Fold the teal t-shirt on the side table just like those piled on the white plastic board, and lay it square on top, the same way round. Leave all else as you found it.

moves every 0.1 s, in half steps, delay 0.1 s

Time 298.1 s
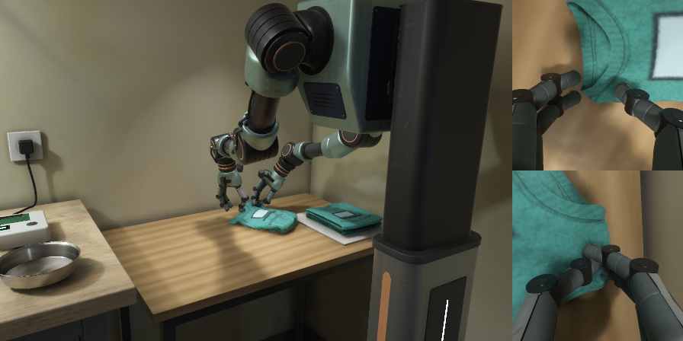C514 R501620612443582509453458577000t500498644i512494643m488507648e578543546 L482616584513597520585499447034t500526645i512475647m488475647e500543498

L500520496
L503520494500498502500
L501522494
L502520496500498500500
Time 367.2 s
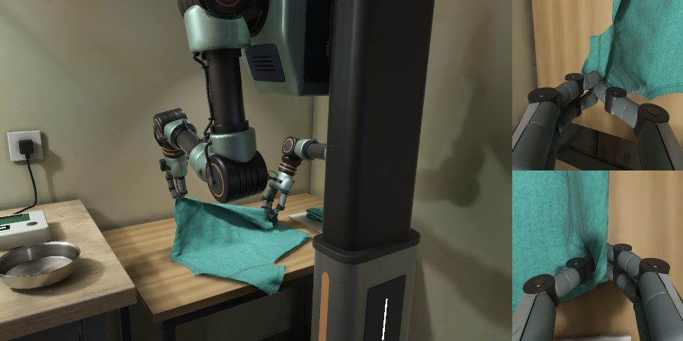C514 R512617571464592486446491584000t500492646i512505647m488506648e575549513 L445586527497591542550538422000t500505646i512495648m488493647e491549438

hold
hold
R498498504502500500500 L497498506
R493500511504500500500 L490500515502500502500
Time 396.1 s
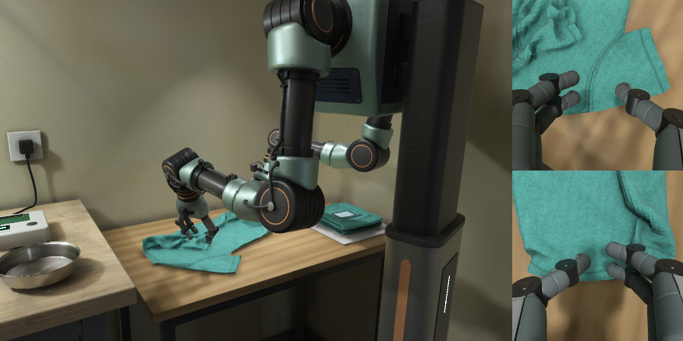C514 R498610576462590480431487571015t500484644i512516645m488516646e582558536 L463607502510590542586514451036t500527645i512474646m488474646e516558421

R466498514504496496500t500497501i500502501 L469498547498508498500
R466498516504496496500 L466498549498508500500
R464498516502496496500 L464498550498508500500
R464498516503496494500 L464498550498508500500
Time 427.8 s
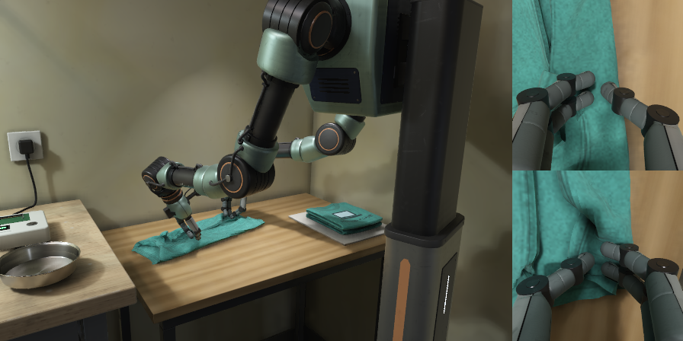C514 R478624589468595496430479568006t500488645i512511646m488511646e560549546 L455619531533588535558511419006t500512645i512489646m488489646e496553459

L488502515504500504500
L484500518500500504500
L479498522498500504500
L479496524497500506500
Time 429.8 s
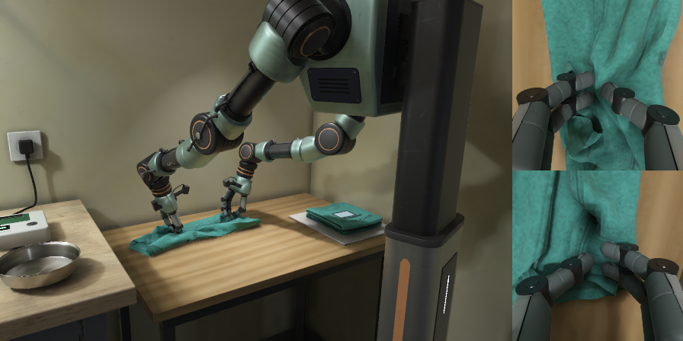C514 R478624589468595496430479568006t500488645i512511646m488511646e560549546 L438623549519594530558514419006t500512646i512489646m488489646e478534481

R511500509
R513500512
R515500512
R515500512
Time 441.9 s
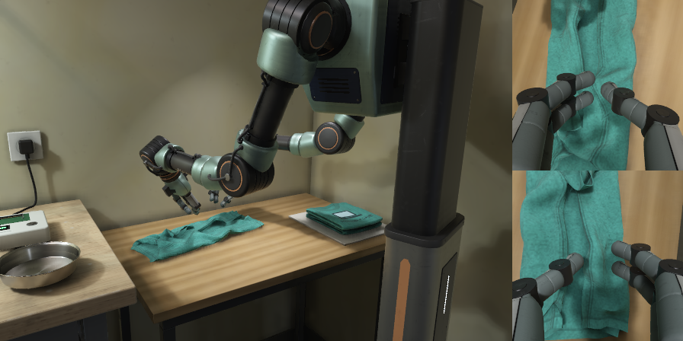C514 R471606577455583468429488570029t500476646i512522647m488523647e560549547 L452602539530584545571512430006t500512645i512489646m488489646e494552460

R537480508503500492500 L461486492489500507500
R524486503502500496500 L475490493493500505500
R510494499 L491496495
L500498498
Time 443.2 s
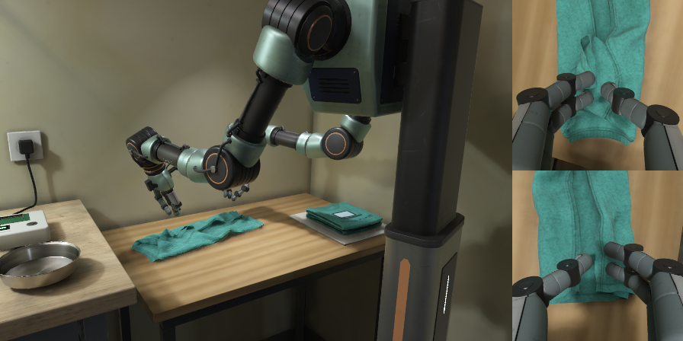C514 R481604580462589476432491573012t500486645i512514646m488515646e565552544 L438601532520592534568512428006t500512645i512489646m488489646e487550461

R519512506507510491500t500502500i500497500m500496500 L471512471493506511500
R517516506507510491500t500510496i500492497m500493497 L471516471493506511500
R516520504507510489500t500501500i500498500m500498500 L473522471492506513500
R516524504507510489500t500505499i500496499m500497499 L473526473490504513500
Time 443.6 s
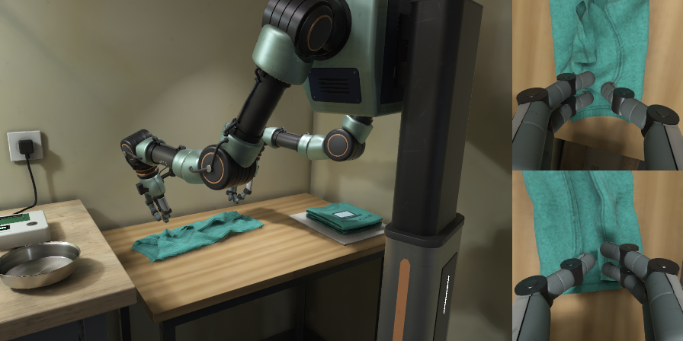C514 R484608582467593483437492577001t500491643i512509645m488510645e566552542 L431605526514595528564513424006t500512645i512489646m488489646e485549459

R514526504507510489500t500509496i500493497m500493497 L476532477490504513500
R512530503507510491500t500499500i500500501m500501500 L478536479492506513500
R508534501505508493500t500494503i500504502m500503502 L484542484492506513500
R506538499505506493500m500504503 L487544486493504511500
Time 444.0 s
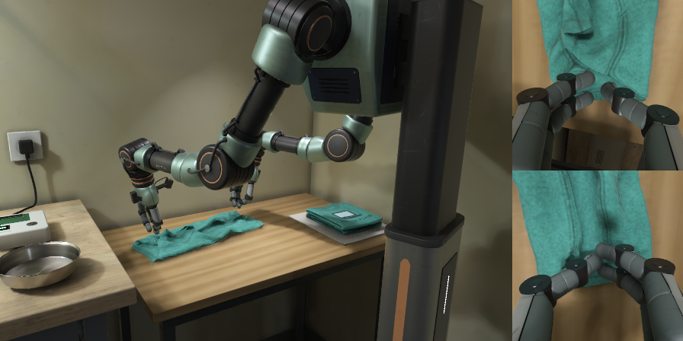C514 R486614583472595488441492581000t500494643i512507645m488508644e566553541 L427612522508597523560514421006t500512645i512489646m488489646e485549459

R504536500t500496502 L491546491495502507500
R502536500 L493548493
R502534500 L494542495
R502528500 L498534496
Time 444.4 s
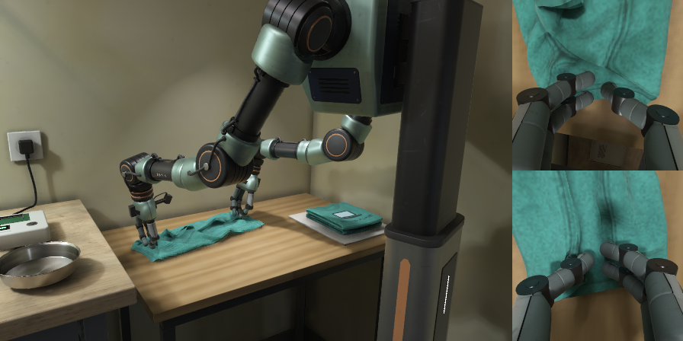C514 R486623583474596491443493582006t500488646i512511647m488511647e564552541 L424623520504598520559514420006t500512645i512489646m488489646e484548460

R500514502500496502500 L507520489500496500500
R500504504500492504500 L518506482500494496500
R498500504500490504500 L525502477501490494500
R496500504502490504500 L529500475503488494500t500503501
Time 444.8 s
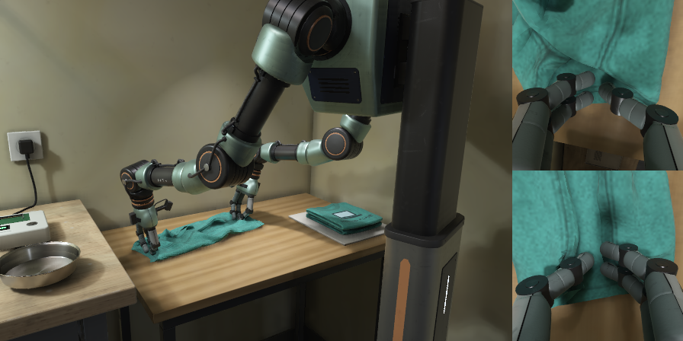C514 R486625583473596489439492579005t500488646i512511647m488509646e564551543 L427625517505598520562513423004t500510645i512489646m488489646e485549458

R495500506502488504500m500502501 L531500473501488494500
R495500506501486506500 L533500472501486492500t500504501
R493500505501486506500m500503501 L538500470501486492500
R493498505501484506500 L540500470501484492500t500504501m500501500
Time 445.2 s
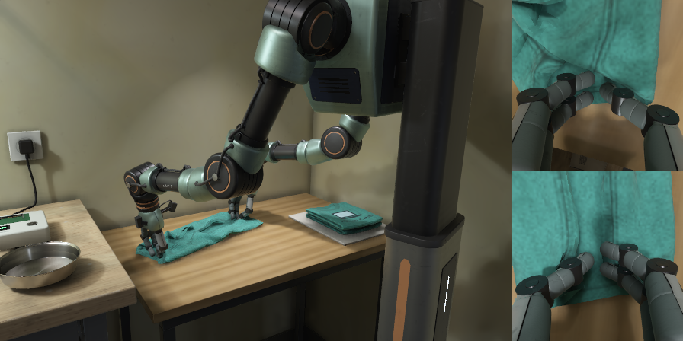C514 R484625584470595488433489573005t500488646i512511647m488509646e564551545 L433625512507597522569511429006t500511645i512489646m488489646e491553451

R491500505501484506500 L544500471501484490500t500503501
R489500505501484506500m500503501 L544500469501484490500t500502501
R490500503501484508500 L546500467499482488500t500499500i500502500
R490500501501482508500 L550500469499482488500t500494498i500504499m500504499
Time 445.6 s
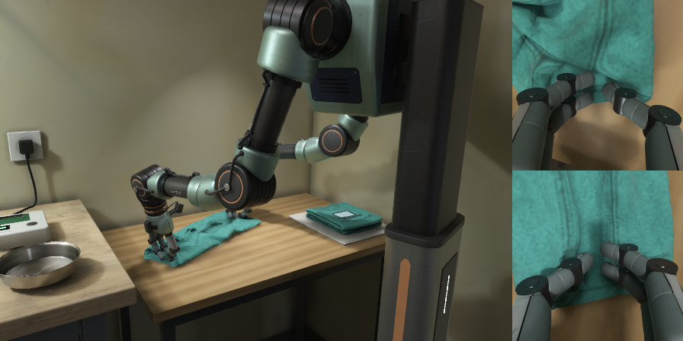C514 R482625585468593485425485565006t500488646i512511647m488511646e562550547 L441625507510597524578507437007t500513646i512489646m488489646e497556444

R488500501501482508500 L552500470499482488500t500493497i500505498
R486500498503480508500 L554500470499482488500t500495498
R484500496503480508500 L554498470499480488500t500499500i500501500
R484500496503480508500 L556498472501480488500t500502501i500499501m500501500
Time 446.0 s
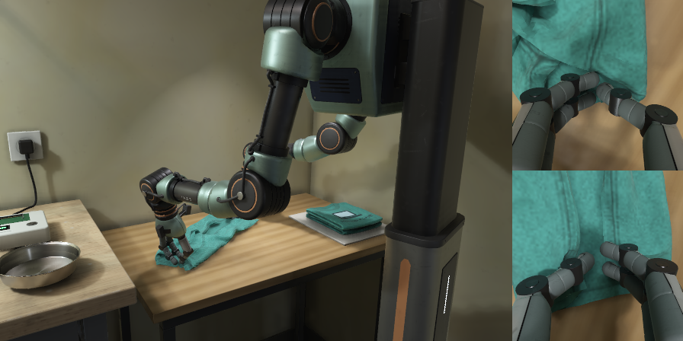C514 R479625585465592482418479553006t500488645i512511647m488512647e561548550 L452625501515596526586501448000t500507643i512494645m488492646e504558436

R485500494503482508500 L557498474499480488500m500499500
R485500494503482510500m500500501 L557498474499482488500t500502501
R483500490503480510500m500499500 L557498478499482488500m500499501
R483500490503480510500 L557498478500480486500t500501501i500499501
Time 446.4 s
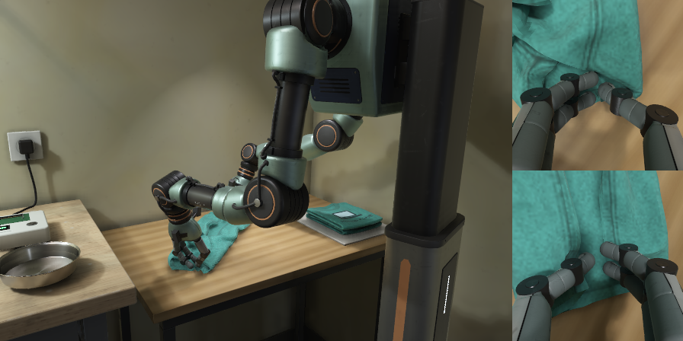C514 R476625584462590478413473541006t500489645i512511647m488512647e558546552 L463625496519594528592494460001t500509644i512493646m488491646e513559429

R483500486503482510500 L556498482500480486500
R481500486503482510500 L557498480497482488500i500499500
R482500484505482511500 L556498482497482488500
R482500482505482511500t500498501 L556500486499482488500
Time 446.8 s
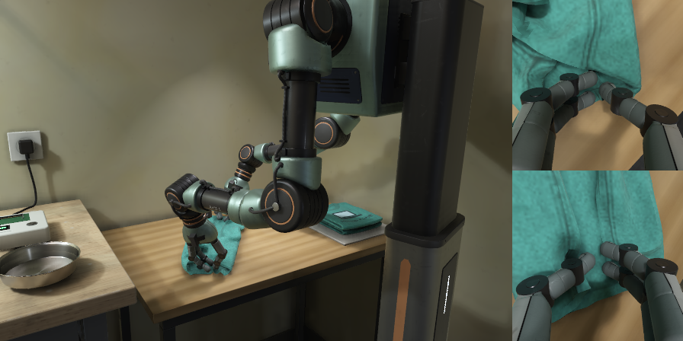C514 R472624582459588475411466529005t500489645i512511647m488512647e556545552 L475624493523593530595485473002t500510645i512492646m488491646e520558424

R484500480505482511500 L554500488499482488500
R482498480503482510500t500497501 L553498490497482488500
R482498478503482510500 L553498492497482488500
R485500476505482511500 L551498494497482488500
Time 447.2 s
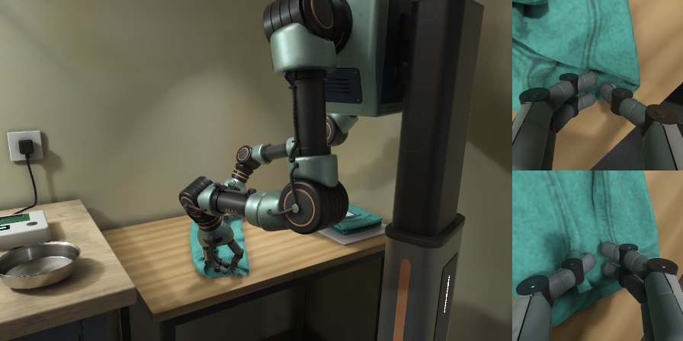C514 R468624578456585472410459516006t500489645i512511647m488512647e554543552 L485624491527591532596477486002t500510645i512491646m488491646e529557421

R487500476505484511500t500497501 L549500493497484488500t500502500i500498500m500498500
R489500477505484511500 L547500493497486488500
R489500477503486508500 L545498495497486490500m500498500
R489500477503486508500t500497502 L542498499497486490500m500498501
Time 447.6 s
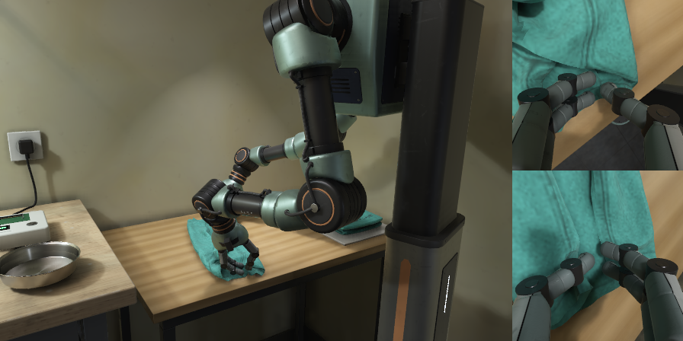C514 R466624574453583470412453506006t500488645i512511647m488512647e553543551 L494624490530589533595469496005t500512645i512490646m488490646e534556420

R489498477503488508500 L540500501499486490500
R491500477505488509500 L536500498499488492500
R493500477503488508500 L534500498497488492500
R492500479503490508500t500497501 L530500499497490492500
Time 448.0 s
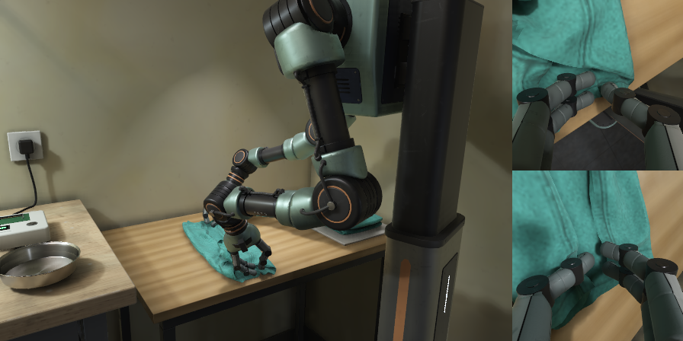C514 R463624570451581468415447496006t500488646i512511647m488512647e552543549 L503624490533588535592463506006t500512645i512490646m488489647e542554420

R494500479503492506500 L528500501499490492500
R494500481502492504500 L524498503499492494500
R497500488 L516498502
R501500494500498502500t500496501 L506500499
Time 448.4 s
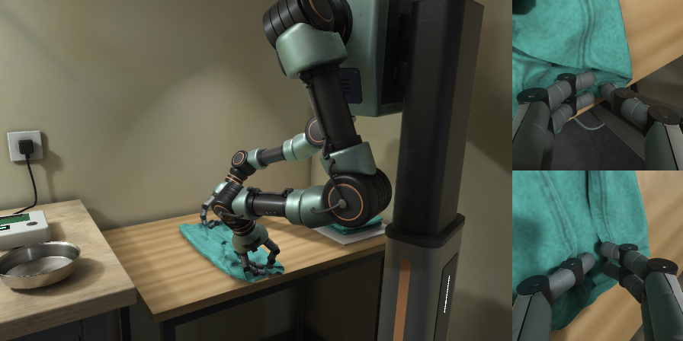C514 R461624567450580466417444491006t500488646i512511647m488512647e552543548 L507624490535587536590459512006t500512645i512490646m488489647e545553420

Lm500499500
hold
R502500498
R502498498t500493501i500504500m500503500 L502496500t500505500i500495500m500494500
R506490503t500483501i500513500m500512500 L500478500t500513500i500486500m500483500
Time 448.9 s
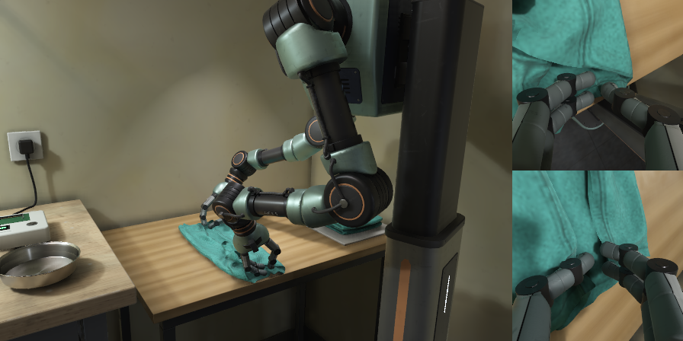C514 R461624566450579466418444491008t500487646i512511647m488512647e552543548 L507624490535587536590459512008t500513645i512489646m488488646e546553420

R511482505t500479500i500514500m500513500 L498456500t500514501i500486501m500481500
R515474510t500480499 L496440502502502502500t500510500m500489500
R515470512500502500500t500485499 L493438505502506504500i500495500m500498500
R515468514498506496500t500495500 L487440511501510506500
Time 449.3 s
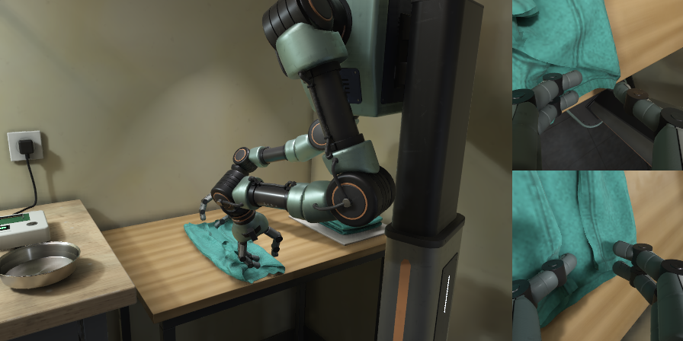C514 R463620568450580466418444491040t500467645i512524647m488524647e554545547 L506615491535587536591459511035t500526646i512476647m488472647e547552420

R515470512497512494500t500506501 L480444516503512506500
R513472512497516492500t500509501 L471450521505514509500
R513474510495516491500t500508500 L467458526505516511500
R511478509495516489500 L460466534503518510500
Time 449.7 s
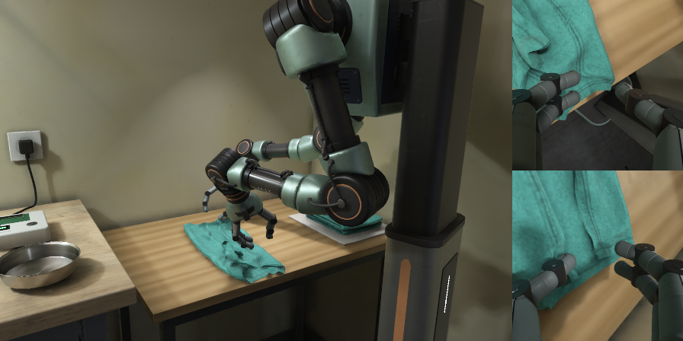C514 R466614571451581469414449500037t500471646i512525647m488525647e558548544 L501603495532588535594465500035t500527645i512475646m488474646e544554425

R511482511495518489500 L453474543503518510500
R511486509495518489500 L444484550505518511500
R511488509495518489500 L440490554505518513500
R509490509495518489500 L435496557505520513500
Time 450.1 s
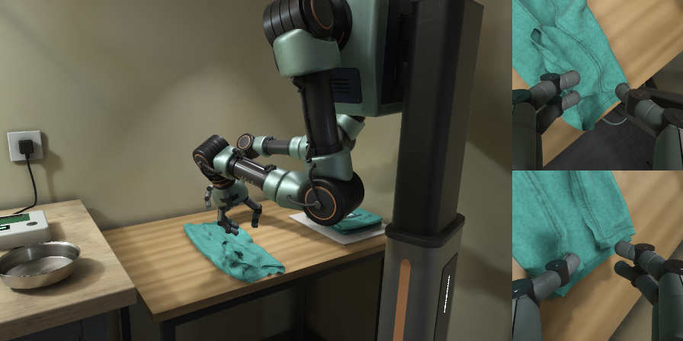C514 R468611573454584472411456513035t500473646i512525647m488525647e559549543 L489600505530590533595473487035t500527645i512475646m488474646e534558437

R507492507495520489500 L437502559505520513500
R507492507495520489500 L437504561505520513500
R509490507493520487500 L437504561507518513500
R509488509493520487500 L438504563507520513500
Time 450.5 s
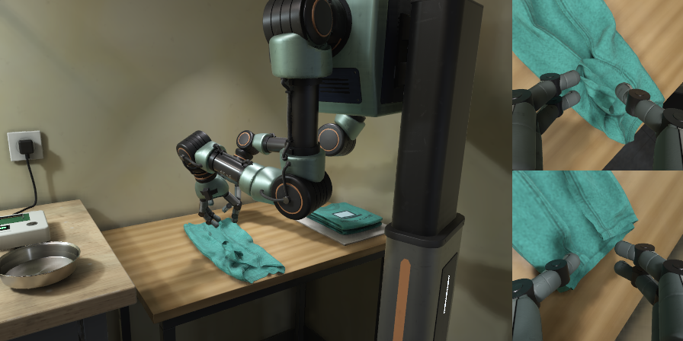C514 R469610575456586475411462526035t500473646i512525647m488525647e559549543 L477600516527591531595481474035t500527645i512475646m488474646e524559446

R507486509495520489500 L443504562506520515500
R507486509495518489500 L447502560504520515500
R507484509495518487500 L449498557504520515500
R507482511495518489500 L456496553505518513500
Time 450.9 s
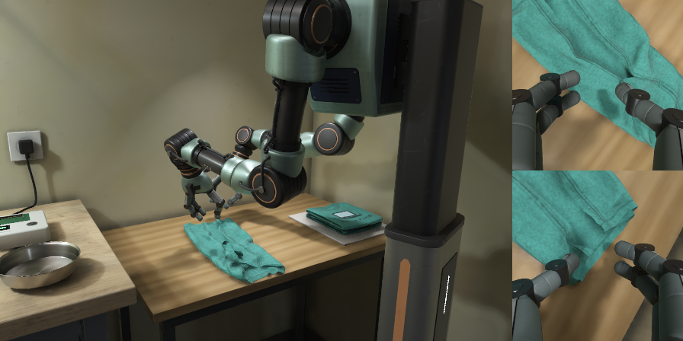C514 R471607577461590478413473541035t500473646i512525647m488525647e558548543 L464601530523592531591492458035t500527645i512475646m488474646e510556460

R505482509495518489500 L458496550507518513500
R505482509495518489500 L462496548507518513500
R505480507495516489500 L465494544505516513500
R505480509495516491500 L469492543505516511500
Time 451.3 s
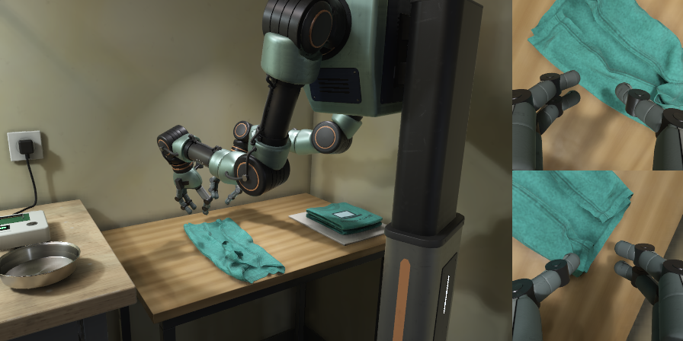C514 R472604579465591479417481553035t500473646i512525647m488525647e556547544 L455601540519593531585501447035t500527645i512475646m488474646e502552468

R505482509497516492500 L471492541505516511500
R505484509497514492500 L474494537505514509500
R506484505497512494500 L476494532503512508500
R504484504497510494500 L479494528503510508500
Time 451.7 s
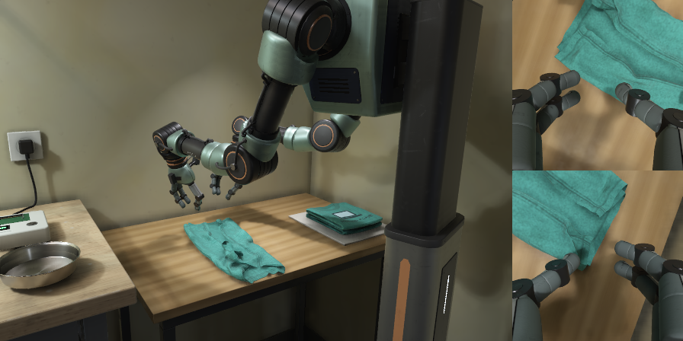C514 R472601581468593480421486560035t500473646i512525647m488525647e555546545 L450600547517593532579506439035t500527645i512475646m488474646e498549472

R504486504497510494500 L483494524503510506500
L490496515502506504500
hold
hold
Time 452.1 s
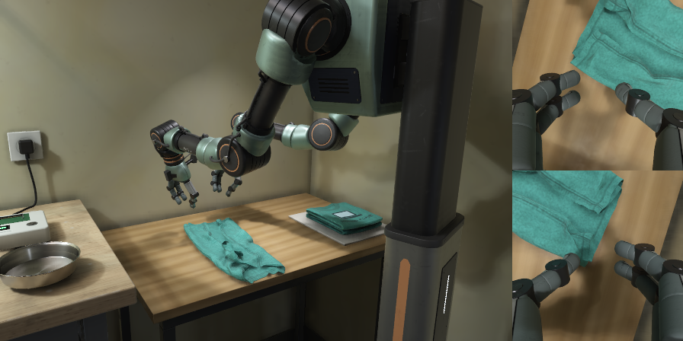C514 R473599582470593480425490565035t500473646i512525647m488525647e554546546 L446600552515594532575510435035t500527645i512475646m488474646e494545476

hold
hold
R502498498
L502498498
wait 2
B500504497
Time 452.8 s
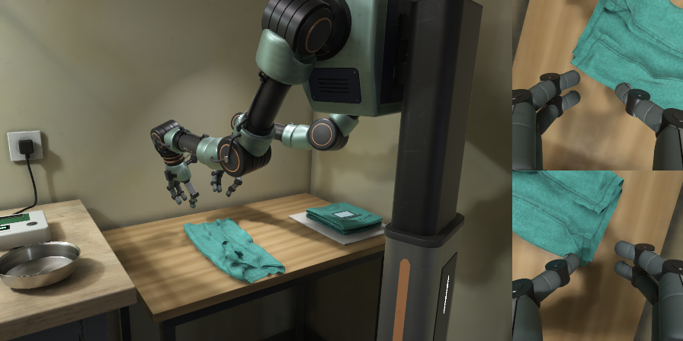C514 R473599582470593480424490565035t500473646i512525647m488525647e555546546 L446600552515593532575510435035t500527645i512475646m488474646e494545476

B500514487
B501529473
L499498494 B502544459
B503554450
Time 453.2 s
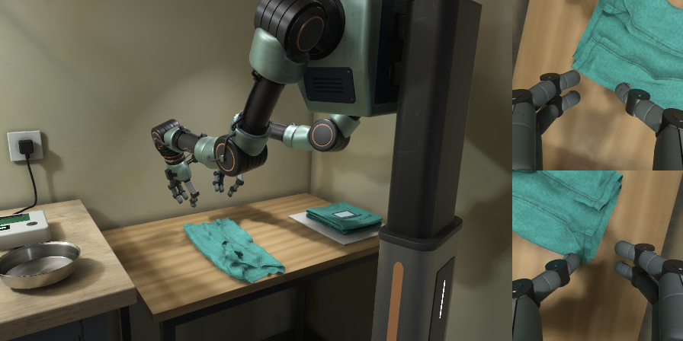C514 R474600582469593481428490569035t500473646i512525647m488525647e554546543 L446599553516594531572510431035t500527645i512475646m488474646e491545475

B504562443
B505564441
B504560445
B503550453
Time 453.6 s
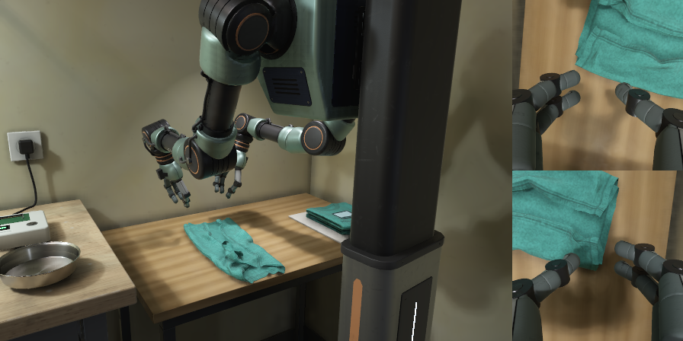C514 R474599578467593487440490579035t500473646i512525647m488525647e548546528 L442599553521593529560510421035t500527645i512475646m488474646e475545470

B502538463
B502523477
B501510490
hold
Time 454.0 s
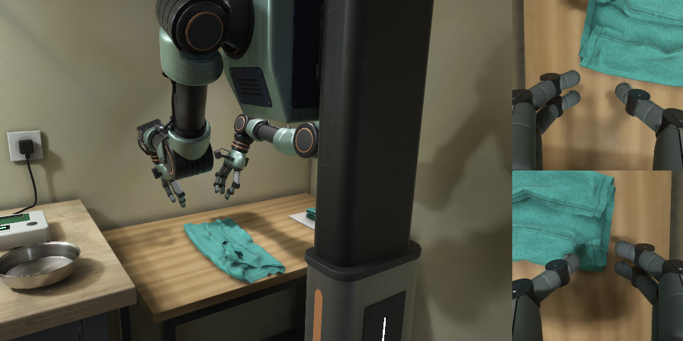C514 R474599576466594490447490584035t500473646i512525647m488525647e542546518 L439600555524593526553510416035t500527645i512475646m488474646e463545469

hold
hold
hold
hold
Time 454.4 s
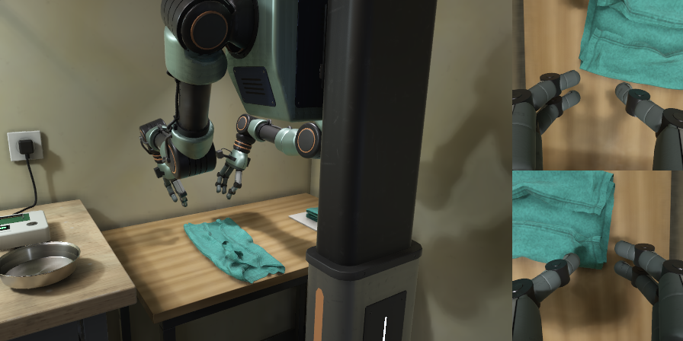C514 R475599577466593490447490584035t500473646i512525647m488525647e542546518 L441599555524594526553510416035t500527645i512475646m488474646e464545469

hold
hold
hold
R504502496500502500500t500501500i500499500 L506502501500502500500t500499500i500501500m500501500
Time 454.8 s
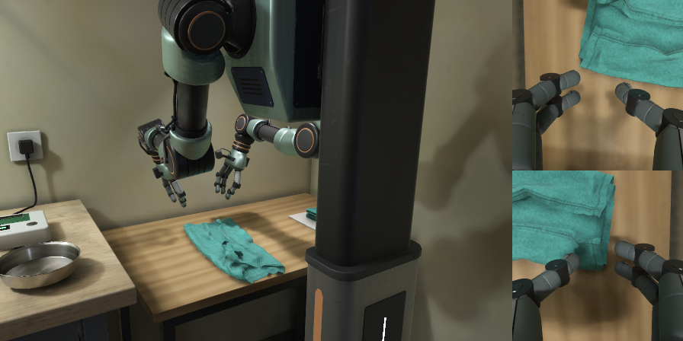C514 R474599576466593490447490584035t500473646i512525647m488525647e542546518 L440600555524593526553510416035t500527645i512475646m488474646e464545469

R503506494500504500500 L510506503t500498500i500502500m500502500
R503512494500504500500t500501500 L511508505500504500500t500501500i500500501m500500501
R505514494500504500500 L513510506500506500500t500497500i500502500m500503500
R507516495500506498500 L515512508500506500500t500500501i500500499m500501500
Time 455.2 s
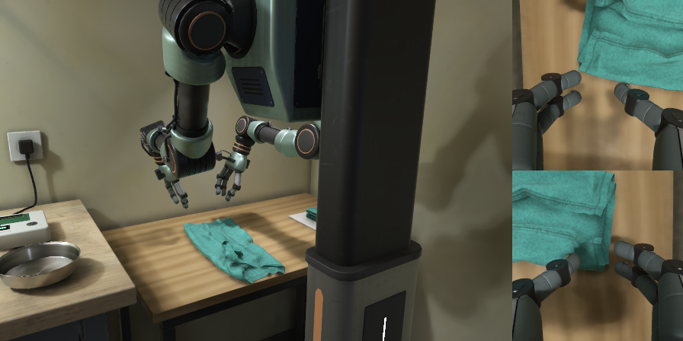C514 R475601576466593491449490585034t500474645i512524647m488525647e542546517 L442601556525594526551510415034t500526645i512475647m488475647e464545470

R505516494502508498500 L517514508502506500500i500500499m500500499
R505518493502508500500 L517516508502506500500t500501500i500499500m500499500
R505522493500508500500 L515520508500508500500
R505524493500508500500 L515522508500508500500
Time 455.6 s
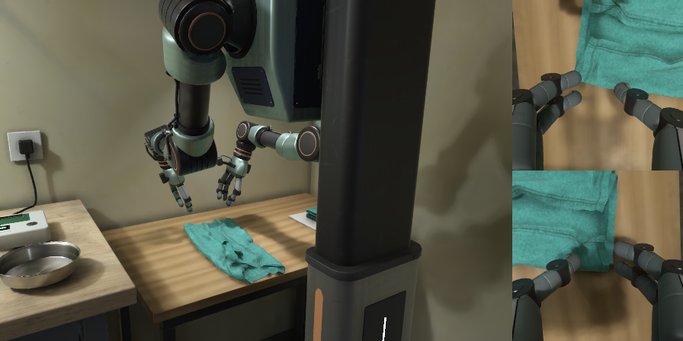C514 R476606575466594493454490588034t500474645i512524647m488525647e543548515 L445606558526593524546510412033t500526646i512475646m488476647e464543472

R505524494500508498500 L515524510500508500500
R505528493500508498500 L515526508500508500500
R505528494502506500500 L513528508500506502500
R505532494502504500500 L511530507502504502500
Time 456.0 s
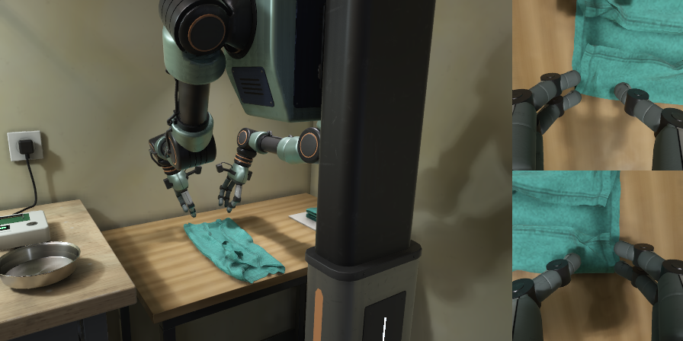C514 R476612574466594495459490591034t500474645i512524647m488525647e544549513 L448611561527594523541510409034t500526645i512475646m488475647e464541475

R505532494500504500500 L509532507502504500500
R502532496500502500500 L507532505
R500532496 L506532505
R500530496 L504532500
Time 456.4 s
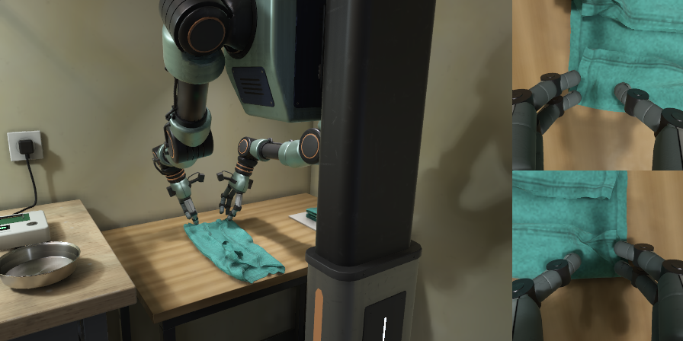C514 R477619573466594496460490591034t500474645i512524647m488525647e544549514 L450619562527593523540511409034t500526645i512475646m488475647e461537479

R502526496 L502528500
R502522498 L502524498
R500516498 L500518498
R500510498 L500510496
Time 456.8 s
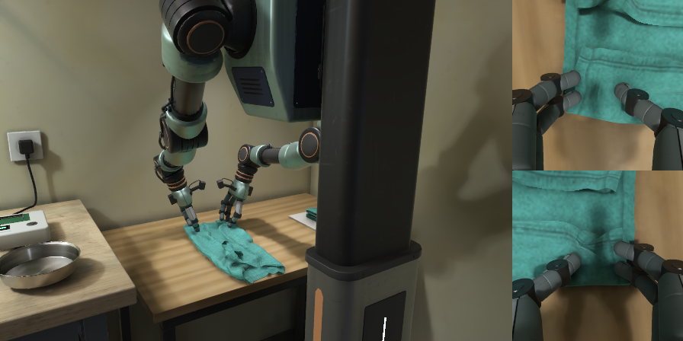C514 R477624573466594496460490591033t500474645i512524647m488525647e544548515 L450624563528593523540511409034t500526645i512475646m488475647e458532483

Rm500499500
hold
hold
Rm500499499
Rt500505500i500495500m500494500 L501502494t500496500i500505500m500505500
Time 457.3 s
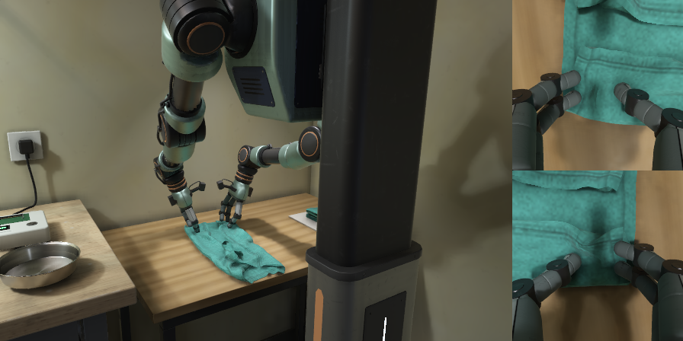C514 R477624573466594496460490591033t500474645i512524647m488525647e544548516 L450624563528593523540511409033t500526645i512475646m488475647e457531484

R502504496m500495500 L503502492
R503504494i500495500 L503504490t500496500i500505500m500505500
R505504493t500504500i500495500m500495500 L503502490t500496500i500505500m500505500
R505504491t500504500i500495500m500495500 L503502490t500496501i500505500m500506500
